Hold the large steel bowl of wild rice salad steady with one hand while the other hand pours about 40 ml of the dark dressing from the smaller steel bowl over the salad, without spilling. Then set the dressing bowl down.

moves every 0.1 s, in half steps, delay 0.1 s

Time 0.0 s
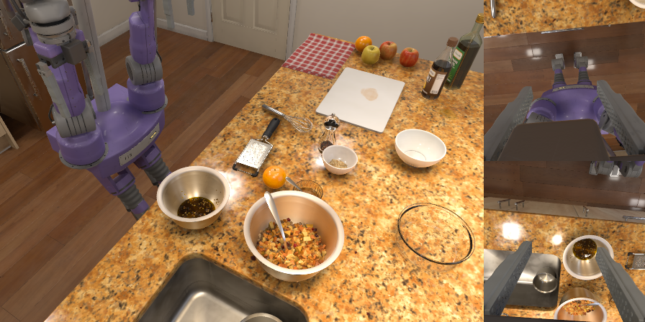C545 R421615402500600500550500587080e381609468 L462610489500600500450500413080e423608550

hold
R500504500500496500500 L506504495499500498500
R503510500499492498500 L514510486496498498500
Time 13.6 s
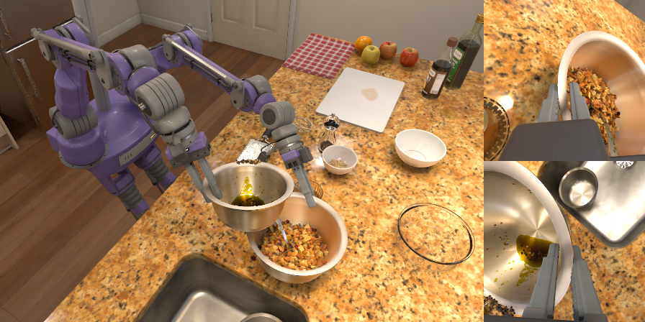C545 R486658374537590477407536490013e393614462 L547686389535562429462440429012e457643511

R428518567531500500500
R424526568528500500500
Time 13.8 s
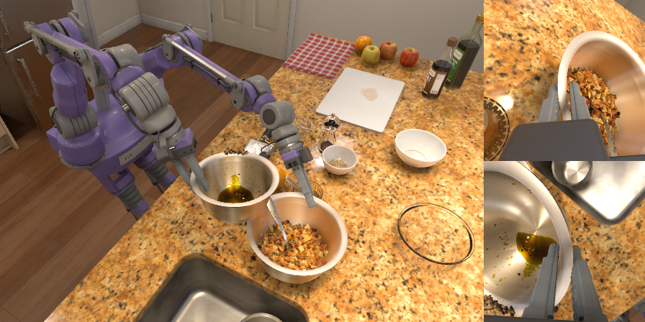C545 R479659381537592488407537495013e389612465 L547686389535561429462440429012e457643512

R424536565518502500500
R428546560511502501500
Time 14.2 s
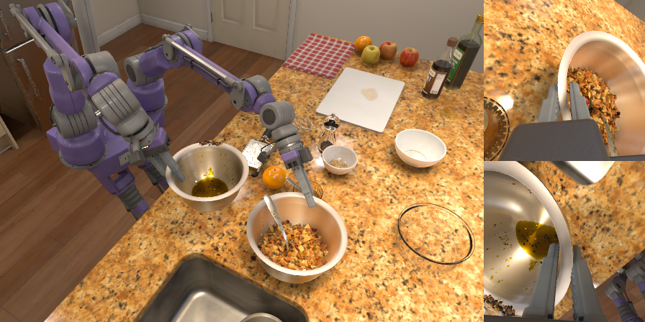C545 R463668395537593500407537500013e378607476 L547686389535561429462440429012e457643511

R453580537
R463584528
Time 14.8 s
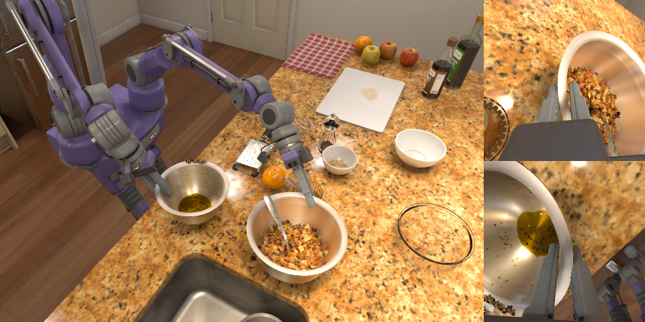C545 R452694404536593500407536500013e372606485 L547686389535562429462440429012e457643512

R500522500
R498514501
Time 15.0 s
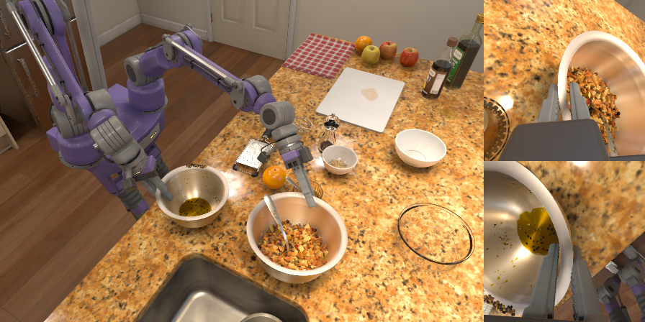C545 R452697404536593500407536500013e372606484 L547686389535562429462440429012e457643512

hold
R500500500
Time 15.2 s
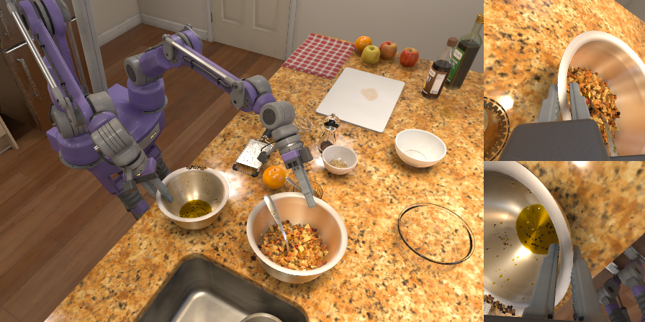C545 R452698404537593500407537500013e373606483 L547686389535562429462440429012e457643512

hold
hold
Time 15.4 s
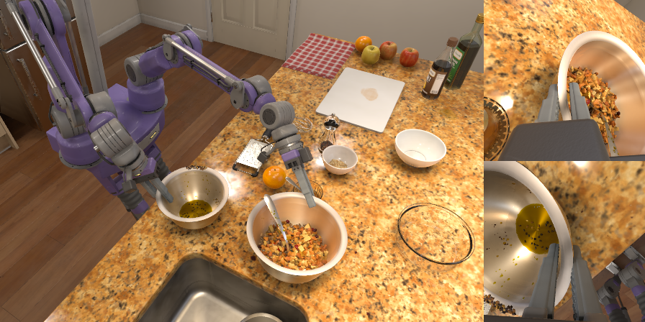C545 R452698404537593500407537500013e373606483 L547686389535561429462440429012e457643511

R500500500498500501527 L499498498494500502528
R500502500
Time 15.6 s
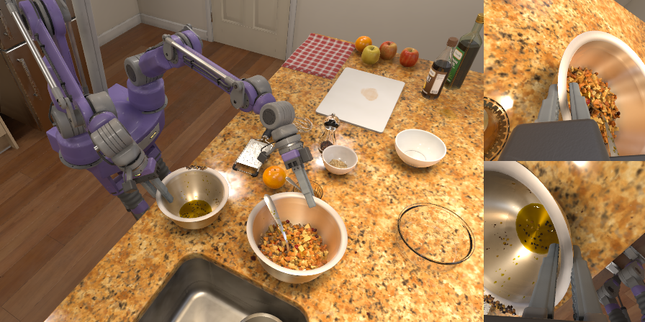C545 R452698404536593500407536500013e373606483 L547686389535561429462440429012e457643511

hold
hold
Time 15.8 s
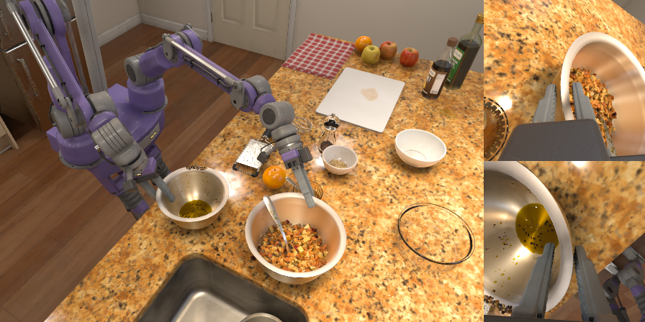C545 R452699404536593500407536500031e373606483 L547686389535561428462439430026e457643512

hold
L501500502500500500500
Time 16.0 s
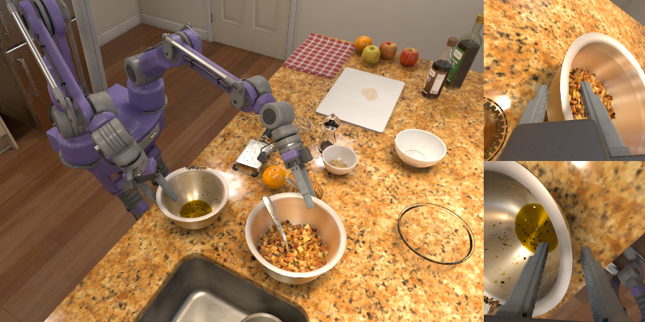C545 R452699404536593500407536500040e373606483 L547686389535560428463438431040e457643512

hold
R498494501 L498496504
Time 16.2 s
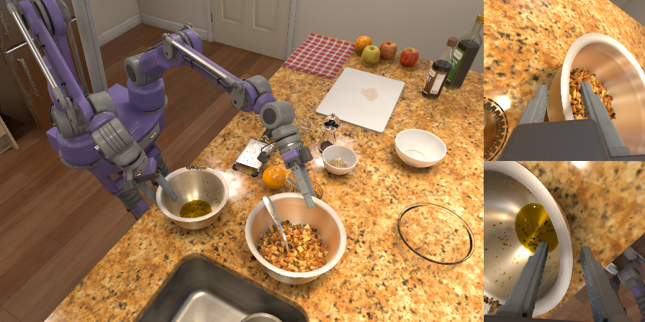C545 R452699404536593499407536500040e373606483 L547686389535560428463438431040e457643512

R496486501500500500508 L493492511500500500508
R487468500 L488480523
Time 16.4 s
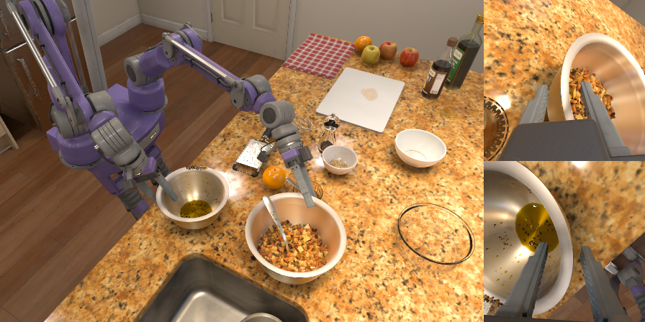C545 R452698404536593500407536500040e372606484 L547685390535560428463438430040e457642512

R482450500500500500516 L482466538500500500515
R476434499 L477454550
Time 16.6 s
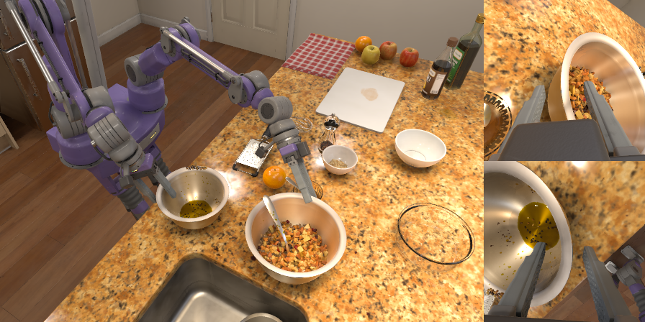C545 R450693404536593500407536500054e371606485 L546683393535560428463438431054e455639514

R472422500500500500507 L472446557500500500507
R473422502 L472444554
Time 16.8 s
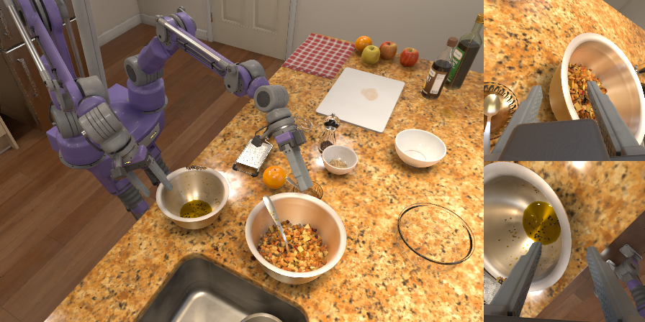C545 R447686404536593499407536500062e369605488 L543677399535560428463438431062e452632519

R477430501 L477450548
R484448500 L484462534
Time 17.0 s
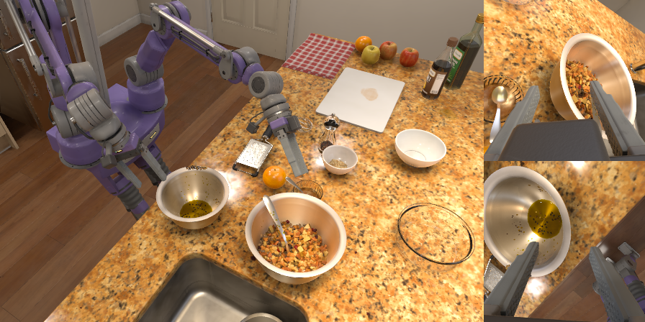C545 R444677404536593500407536500063e368605492 L540671405535560428463438431063e448626525

R490468498 L491474520
R496484498 L495486509
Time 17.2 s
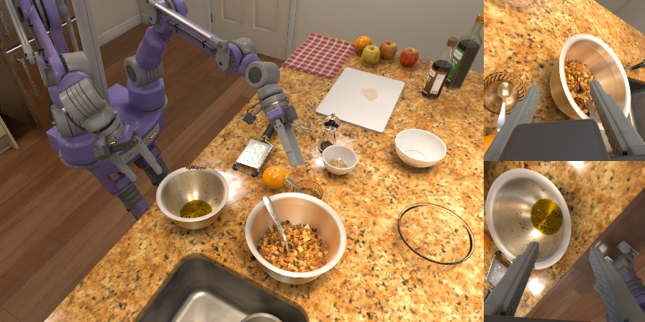C545 R442672404536593500407536500063e367606493 L538667408535560428463438431063e445622528

R500494500500500500503 L498496504500500500503
L500500500
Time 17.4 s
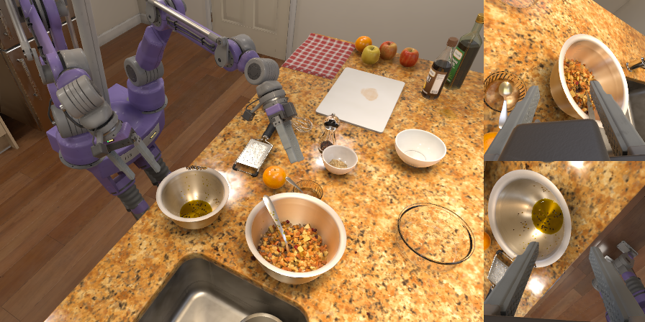C545 R442670404536593500407536500063e367606494 L538666409535560428463438431063e444621529

R500500500
hold
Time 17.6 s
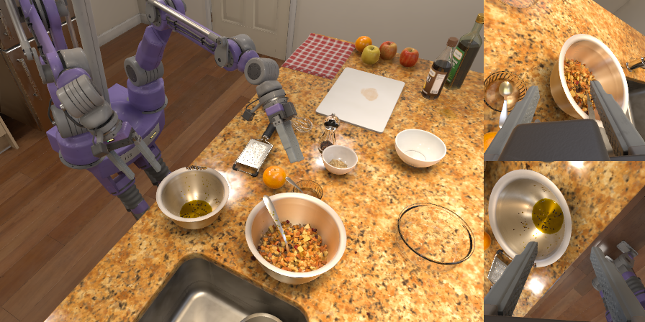C545 R442670404536593500407536500066e367606494 L538666409535560428463438431066e444621529

hold
hold
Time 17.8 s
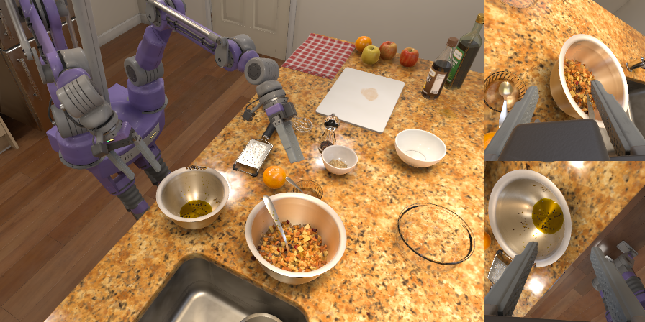C545 R442670404536593500407536500066e367606494 L538666409535560428463438431066e444621529

hold
hold
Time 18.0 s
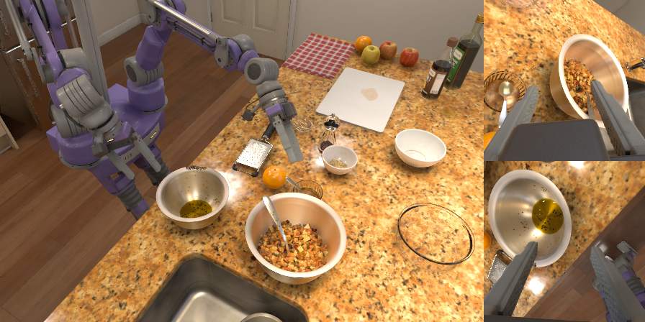C545 R442670404536593500407536500066e367606494 L538666409535560428463438431066e444621529

hold
hold
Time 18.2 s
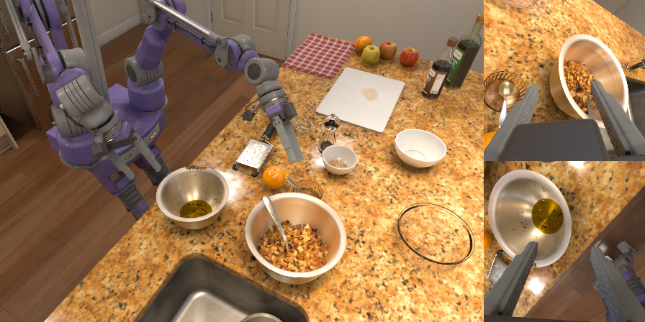C545 R442670404536593500407536500066e367606494 L538666409535560428463438431066e444621529

hold
hold
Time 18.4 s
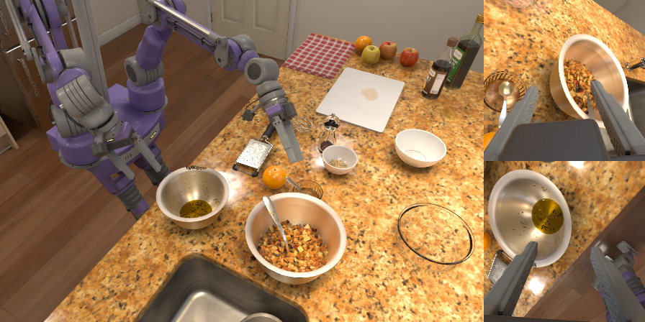C545 R442670404536593500407536500066e367606494 L538666409535560428463438431066e444621529

hold
hold
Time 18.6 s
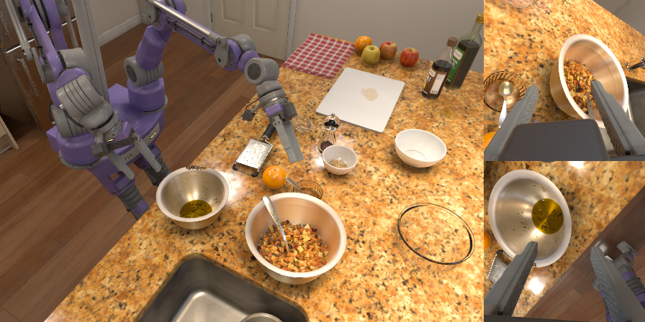C545 R442670404536593500407536500066e367606494 L538666409535560428463438431066e444621529

hold
hold
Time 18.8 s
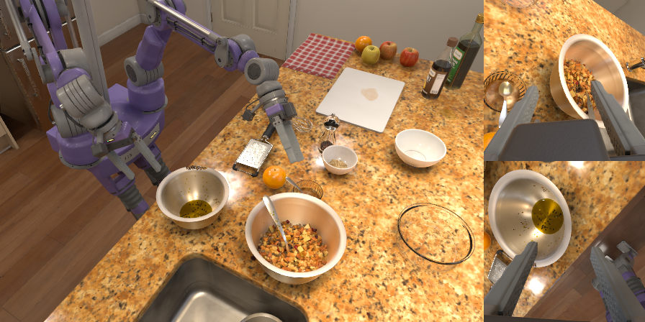C545 R442670404536593500407536500066e367606494 L538666409535560428463438431066e444621529

hold
hold
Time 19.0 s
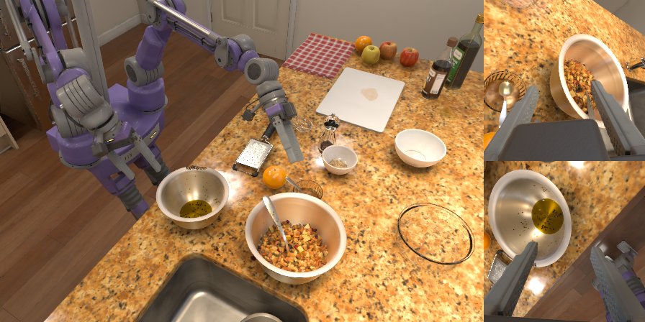C545 R442670404536593500407536500066e367606494 L538666409535560428463438431066e444621529

hold
hold
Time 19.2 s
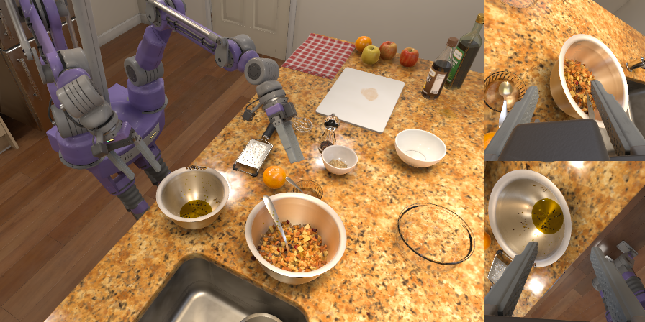C545 R442670404536593500407536500066e367606494 L538666409535560428463438431066e444621529

hold
hold
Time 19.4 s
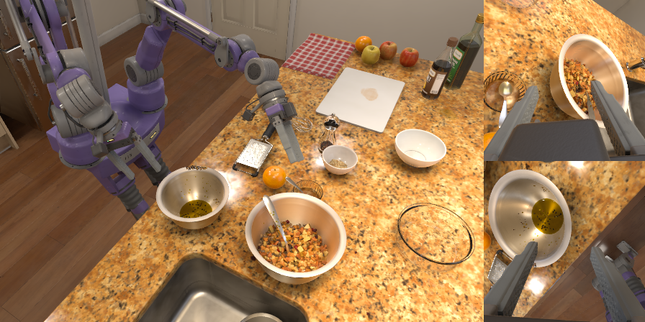C545 R442670404536593500407536500066e367606494 L538666409535560428463438431066e444621529

hold
hold
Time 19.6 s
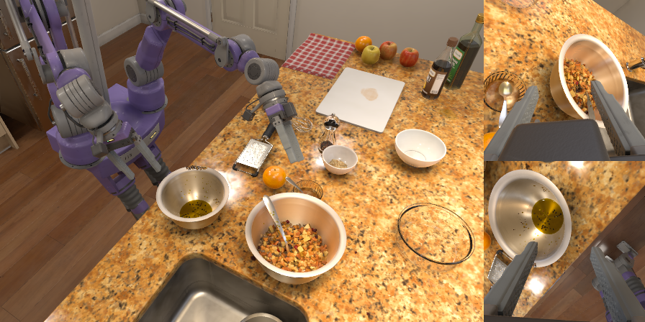C545 R442670404536593500407536500066e367606494 L538666409535560428463438431066e444621529

hold
hold
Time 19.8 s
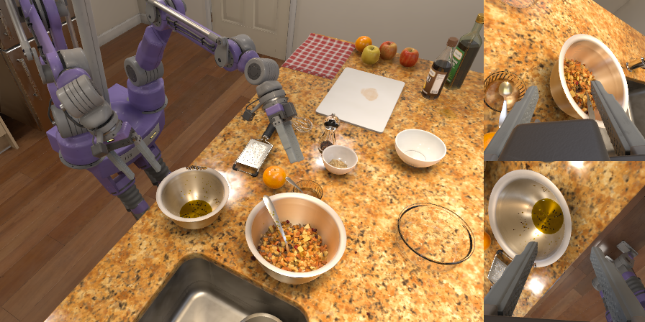C545 R442670404536593500407536500066e367606494 L538666409535560428463438431066e444621529

hold
hold
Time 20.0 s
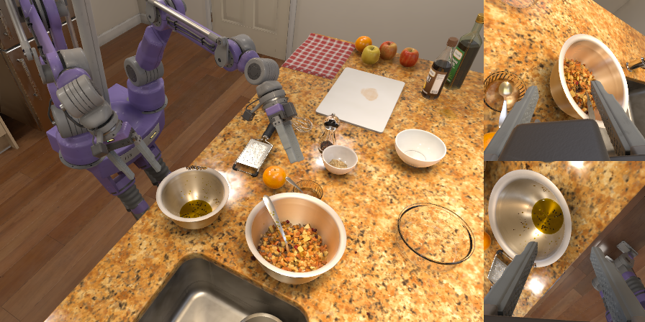C545 R442670404536593500407536500066e367606494 L538666409535560428463438431066e444621529

hold
hold
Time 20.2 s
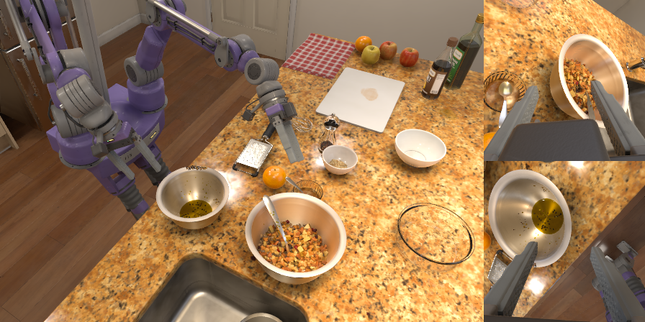C545 R442670404536593500407536500066e367606494 L538666409535560428463438431066e444621529

hold
hold
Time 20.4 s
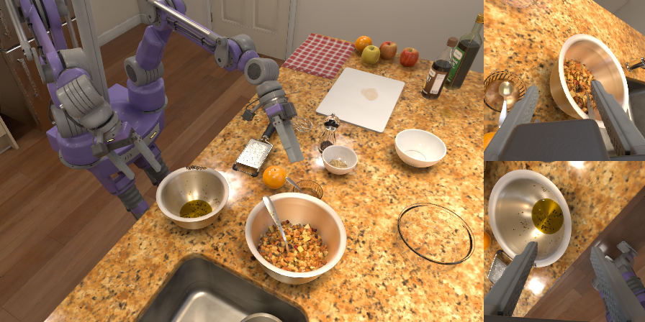C545 R442670404536593500407536500066e367606494 L538666409535560428463438431066e444621529

done
